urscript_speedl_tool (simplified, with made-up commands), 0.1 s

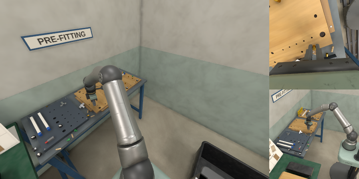R -342 638 588, -7 100 -5, 53 -1 -85, 10. Base. Camera 673, 0 63 77, 100 0 0

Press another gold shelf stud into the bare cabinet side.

speedl(in_tool([0.034, -0.090, 0.020, -0.01, -0.04, 0.03]), a=5)
rq_move(254)
set_base([0.000, 0.000, 0.00])
